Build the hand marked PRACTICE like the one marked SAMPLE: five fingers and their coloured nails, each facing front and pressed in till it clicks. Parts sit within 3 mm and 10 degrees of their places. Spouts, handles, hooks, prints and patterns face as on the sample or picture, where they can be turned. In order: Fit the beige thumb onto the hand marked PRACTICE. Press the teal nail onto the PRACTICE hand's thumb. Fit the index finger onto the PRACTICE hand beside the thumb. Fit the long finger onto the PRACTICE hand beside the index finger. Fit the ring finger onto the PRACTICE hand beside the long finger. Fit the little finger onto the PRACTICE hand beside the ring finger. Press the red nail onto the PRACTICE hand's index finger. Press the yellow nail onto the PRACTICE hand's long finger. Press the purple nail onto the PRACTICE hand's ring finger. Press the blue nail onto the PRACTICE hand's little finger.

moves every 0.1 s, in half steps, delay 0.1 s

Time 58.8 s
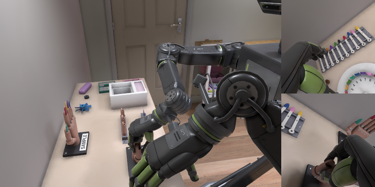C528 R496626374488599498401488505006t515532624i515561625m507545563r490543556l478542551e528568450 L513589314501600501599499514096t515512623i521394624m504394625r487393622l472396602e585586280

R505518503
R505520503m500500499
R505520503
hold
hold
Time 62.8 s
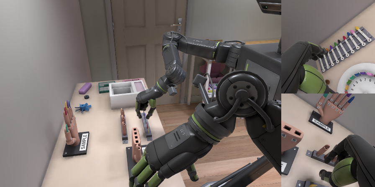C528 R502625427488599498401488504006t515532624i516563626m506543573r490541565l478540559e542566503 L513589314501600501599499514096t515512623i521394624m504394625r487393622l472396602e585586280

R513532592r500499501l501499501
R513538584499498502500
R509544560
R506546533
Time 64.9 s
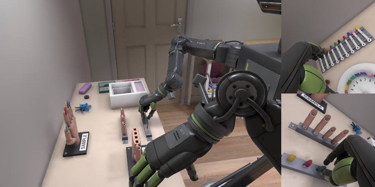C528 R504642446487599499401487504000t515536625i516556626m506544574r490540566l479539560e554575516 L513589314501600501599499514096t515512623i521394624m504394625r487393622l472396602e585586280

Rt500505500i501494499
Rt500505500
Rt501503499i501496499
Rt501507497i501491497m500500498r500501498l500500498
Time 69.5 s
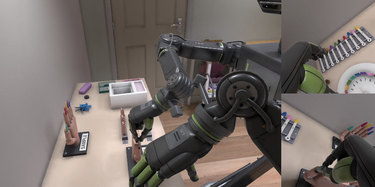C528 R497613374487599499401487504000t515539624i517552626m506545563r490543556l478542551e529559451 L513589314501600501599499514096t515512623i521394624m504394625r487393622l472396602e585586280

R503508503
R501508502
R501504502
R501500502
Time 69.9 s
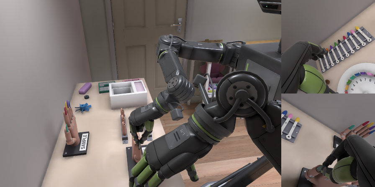C528 R497615374487599499401487504000t515539624i517552626m506545563r490543556l478542551e529560450 L513589314501600501599499514096t515512623i521394624m504394625r487393622l472396602e585586280

hold
hold
R501502502
R501504502
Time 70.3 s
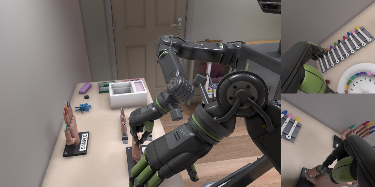C528 R497615374487599499401487504000t515539624i517552626m506545563r490543556l478542551e529560451 L513589314501600501599499514096t515512623i521394624m504394625r487393622l472396602e585586280

R503506503
R503508503
R501508502
R501510502
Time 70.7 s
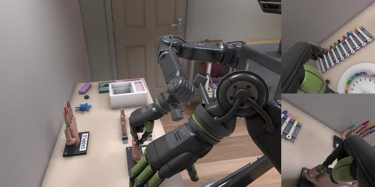C528 R497616374487599498401487504000t515540624i516552626m506545563r490543556l478542551e529560451 L513589314501600501599499514096t515512623i521394624m504394625r487393622l472396602e585586280

hold
hold
R501502502
R501496502
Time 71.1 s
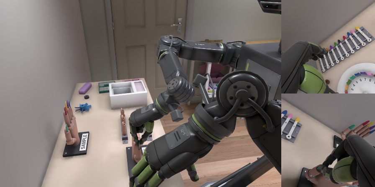C528 R497616374487599499401487504000t515540624i516552626m506545563r490543556l478542551e529560451 L513589314501600501599499514096t515512623i521394624m504394625r487393622l472396602e585586280

hold
hold
R503496503
Rt503512496i502488496
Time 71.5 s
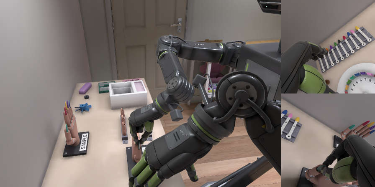C528 R497615374487599499401487504000t515539624i516552626m506545563r490543556l478542551e529560451 L513589314501600501599499514096t515512623i521394624m504394625r487393622l472396602e585586280

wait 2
Rt501506498i501494498
R501498502t500501500i500501500
Rt500498500i500503500
Rt500496500i499505500
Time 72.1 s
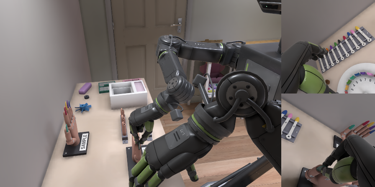C528 R497615374487599499401487504000t515538625i517552626m506545563r490543556l478542551e529560451 L513589314501600501599499514096t515512623i521394624m504394625r487393622l472396602e585586280

Rt500490499i498513499m500499503r500499502l500499501
Rt500484499i498523499m500499507r501496504l501498505
Rt500489500i498523498m500498506r500499505l500499504
Ri500509499m500500503r500499503l501498504
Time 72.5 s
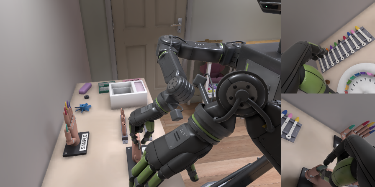C528 R497615374487599499401487504014t515527624i515567625m506544567r490541558l478540553e529560451 L513589314501600501599499514096t515512623i521394624m504394625r487393622l472396602e585586280

Ri500498500m500499504r500500506l501499504
Rt500501500m500500505l501499504
Rm500500505
Rm500500502r500500502l500500502
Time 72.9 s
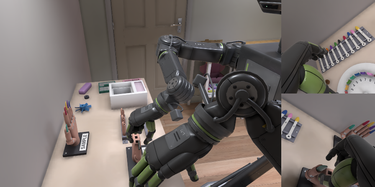C528 R497615374487599499401487504018t515524624i515570625m506543572r490540564l479539558e529560451 L513589313501600501599499514096t515512623i521394624m504394625r487393622l472396602e585586280

Rm500501501
R501500502
R501486502
R503462505
R507454529
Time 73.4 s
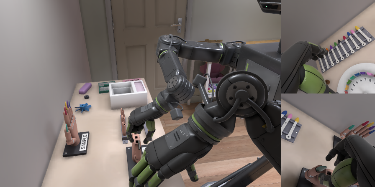C528 R497612374487599499401487504018t515524624i515570625m506543574r490540566l478539560e529558451 L513589313501600501599499514096t515512623i521394624m504394625r487393622l472396602e585586280

R514466566
R509486591
R495504598
R477516595
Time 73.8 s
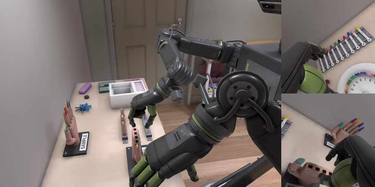C528 R498608389487599498401487504018t515524624i515570625m506543574r490540566l478539560e530555463 L513589314501600501599499514096t515512623i521394624m504394625r487393622l472396602e585586280

R462524589
R455528585
R453528583
R453532583
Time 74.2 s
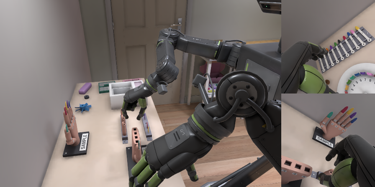C528 R488615410487599499401487503018t515524624i515570625m506543574r490540566l478539560e534560485 L513589313501600501599499514096t515512623i521394624m504394625r487393622l472396602e585586280

R454538579
R465546563
R481550539
R493538517
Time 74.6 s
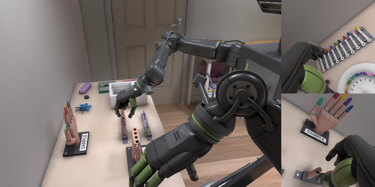C528 R480625423487599498401487503018t515524624i515570625m506543574r490540566l478539560e537566495 L513589314501600501599499514096t515512623i521394624m504394625r487393622l472396602e585586280

R499516504
hold
R502498501
hold
R500506500
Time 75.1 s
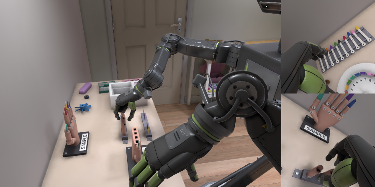C528 R480627424487599499401487504018t515524624i515570625m506543574r490540566l478539560e537567495 L513589314501600501599499514096t515512623i521394624m504394625r487393622l472396602e585586280

R498518499498500499500
R500528500
R502536501
R502534501t500505500i500496500
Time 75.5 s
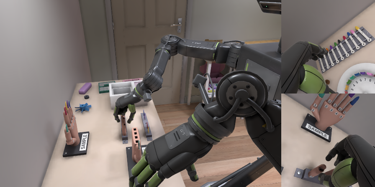C528 R479632424488599498401488504018t515524624i515570625m506543574r490540566l478539560e537570494 L513589314501600501599499514096t515512623i521394624m504394625r487393622l472396602e585586280

R502528501
R501516502i500496500
Rt500504500i500496500
Rt500504500i500496500
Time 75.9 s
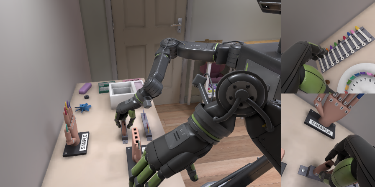C528 R479637423487599498401487504011t515529624i515566625m506543574r490540566l478539560e536572494 L513589314501600501599499514096t515512623i521394624m504394625r487393622l472396602e585586280

R501502502i500495500
Rt500504500i500495500
Rt500504500i501495500
Rt500503499i500497499
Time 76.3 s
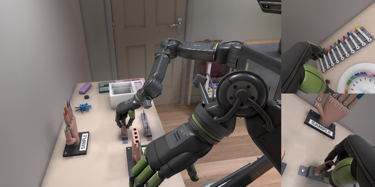C528 R479637423487599498401487504006t515532625i515562626m506544574r490540566l478539560e536573493 L513589314501600501599499514096t515512623i521394624m504394625r487393622l472396602e585586280

Rt501507498i501493498m500500498r500500498l500500498
Rt501511496i502489496m500500497r500500497l501500497
R503492503
R503474503t501512496i502488496m500500497r500500497l501501497
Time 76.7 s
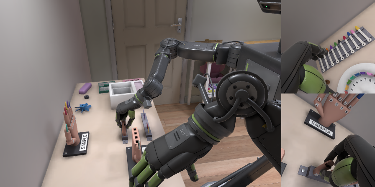C528 R479637424487599498401488504004t515533624i516561625m506544571r490540563l479539557e536572494 L513589314501600501599499514096t515512623i521394624m504394625r487393622l472396602e585586280

R501448502t501508498i501492498m500500497r500500497
R502424501t500505499i500496499m500500497l500500498
R500408500m500500497r500501498l500501498
R501404498m500500497e506448500
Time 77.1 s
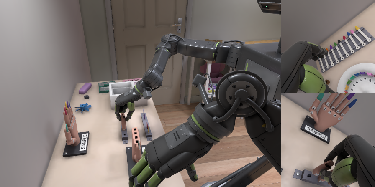C528 R479622424487599498401487504005t515533624i515561625m507544568r490540560l479540554e537565495 L513589314501600501599499514096t515512623i521394624m504394625r487393622l472396602e585586280

R510414480m500500498
R524436448
R532456426
R535470416
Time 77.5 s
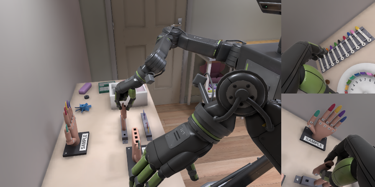C528 R483608414487599498401487503005t515533624i515561625m507544566r490541559l479541554e535557488 L513589314501600501599499514096t515512623i521394624m504394625r487393622l472396602e585586280

R536478412
R538480413
R537480415
R537482417
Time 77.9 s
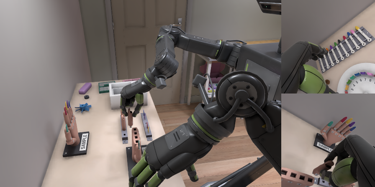C528 R491604394487599498401488504005t515533624i515561625m507544566r490541559l479541554e531553471 L513589313501600501599499514096t515512623i521394624m504394625r487393622l472396602e585586280

R531492430
R521512452
R512518476
R505510495
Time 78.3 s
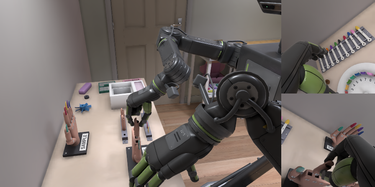C528 R496605382487599498401488504005t515533624i515561625m507544566r490541559l479541554e530553459 L513589313501600501599499514096t515512623i521394624m504394625r487393622l472396602e585586280

R501500502
hold
hold
R502500501
R499506502t502506499m500500501
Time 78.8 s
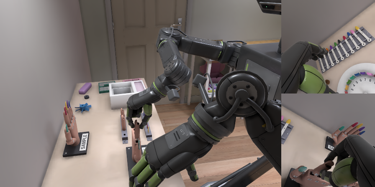C528 R496605382487599498401488504005t515533624i515561625m507544566r490541559l479541554e530554459 L513589314501600501599499514096t515512623i521394624m504394625r487393622l472396602e585586280

R499508502
R499508502
R501508502
R501506502
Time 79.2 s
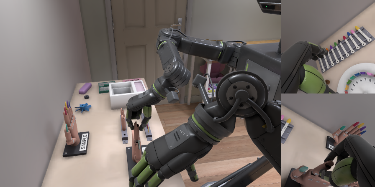C528 R496607382488599498401488504005t516533625i515561626m507544567r490541559l479541554e530555459 L513589314501600501599499514096t515512623i521394624m504394625r487393622l472396602e585586280

R501506502
R501506502
R501510502t500506498i501494498
R501512502t500507498i501493498m500500499
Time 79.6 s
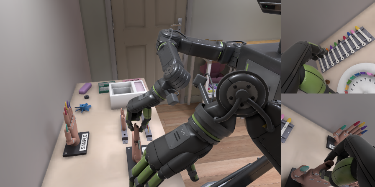C528 R495609382487599498401487504005t516533625i515562626m507544567r490541559l479541554e530556459 L513589314501600501599499514096t515512623i521394624m504394625r487393622l472396602e585586280

R503514503t500508498i501491498m500500498r499501499l500500499
Rt500507498i501492498m500500497r499501498
Rt500505499i501494499m500500499
Rt500506498i501493498 L503496503
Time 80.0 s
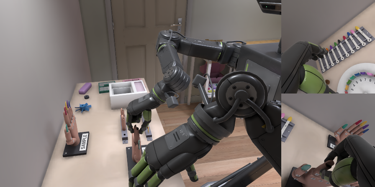C528 R496610382487599498401487504004t515534624i515561626m507544565r490542558l478541553e529556459 L513589314501600501599499514096t515512623i521394624m504394625r487393622l472396602e585586280

Rt500507498i501492498
Rt501513496i502486495
R503504503t502522492i504478491
R505506503t504530487i506470486m500501499
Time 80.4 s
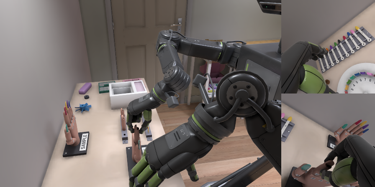C528 R496611382487599498401487504004t515534624i515561625m507544565r490542558l478541553e529556459 L513589314501600501599499514096t515512623i521394624m504394625r487393622l472396602e585586280

R505508503m500501498r500501499l500501499
R505510503
R505512503r500501498
R503514503m500500499l500500499
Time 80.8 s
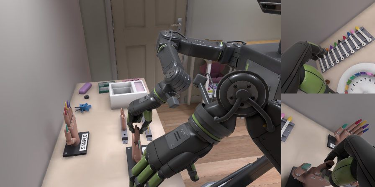C528 R496611382487599497401487504003t515535624i515561625m507545564r490543557l478542552e529557459 L513589314501600501599499514096t515512623i521394624m504394625r487393622l472396602e585586280

R503516503
R503520503
R505522503
R505524503
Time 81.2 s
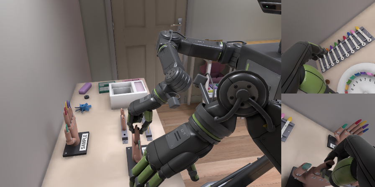C528 R496611382486599497401486504003t515535624i515561625m507545563r490543556l478542551e529557459 L513589314501600501599499514096t515512623i521394624m504394625r487393622l472396602e585586280

R503526503
R505526503
hold
R505526503
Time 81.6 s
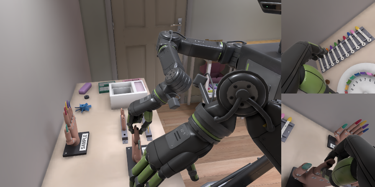C528 R496612382486599497401486504002t515537623i515562626m507545563r490543556l478542551e529557459 L513589314501600501599499514096t515512623i521394624m504394625r487393622l472396602e585586280

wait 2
R505520503
R505514503
R503510503
R503504503
R503500503
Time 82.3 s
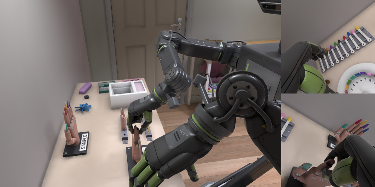C528 R496611382487599497401487504002t515537623i515562626m507545563r490543556l478542551e529557459 L513589313501600501599499514096t515512623i521394624m504394625r487393622l472396602e585586280

R503496503
hold
R503496503
hold
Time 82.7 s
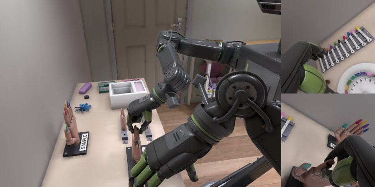C528 R496611382487599498401487504002t516536623i515562626m507545563r490543556l478542551e529556459 L513589313501600501599499514096t515512623i521394624m504394625r487393622l472396602e585586280

hold
Rt501515495i503484495
R501498502t499500500i500499500
R499498502t500498500i500502500
R498496501t500496500i499504500
R498474501t500491500i499508500m500500502r500499502l500500501
R498448508t500490500i500507500m500500504r500497503l501497503
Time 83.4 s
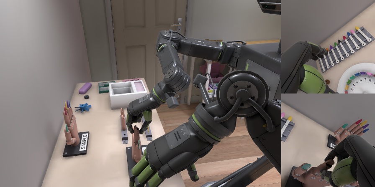C528 R496610382488599498401488504008t515532624i515565626m507545563r490543556l478542551e530555459 L513589314501600501599499514096t515512623i521394624m504394625r487393622l472396602e585586280

R492448531i500503499m500500505r500499505l501498505
R483464557t500497500m499500506r500499503l501499503
R474494582i500499500m499500506r500501505l500500502
R471520594m500500504r500499505l500501503
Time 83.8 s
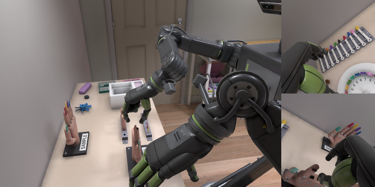C528 R492601390487599498401487504019t515524624i515570625m506545569r490541561l478540555e531552470 L513589313501600501599499514096t515512623i521394624m504394625r487393622l472396602e585586280

R472534598m500500502r500499505
R472534596m500500502
R470534596l500500501
R470536596
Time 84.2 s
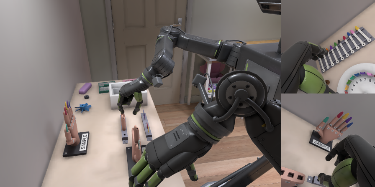C528 R486608409487599498401488504018t515524624i515570626m506545572r490540566l478540558e534557484 L513589314501600501599499514096t515512623i521394624m504394625r487393622l472396602e585586280

R473542592m500499501
R476548583l501500501
R483552557m500499501
R491552533
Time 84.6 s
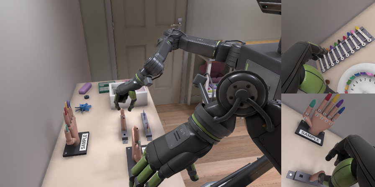C528 R480617428488599498401488503018t515524624i515570626m506544574r490540566l478540558e540563499 L513589314501600501599499514096t515512623i521394624m504394625r487393622l472396602e585586280

R499530512l500499501
R501508502
hold
hold
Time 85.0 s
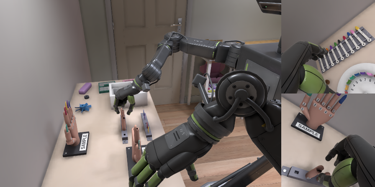C528 R479625433487599498401488504018t515524624i515570626m506543574r490540566l478539560e541567502 L513589314501600501599499514096t515512623i521394624m504394625r487393622l472396602e585586280

R499510502
R498526501
R500536500e494512492
R502536501501498502500t500504501i500494500e495512495
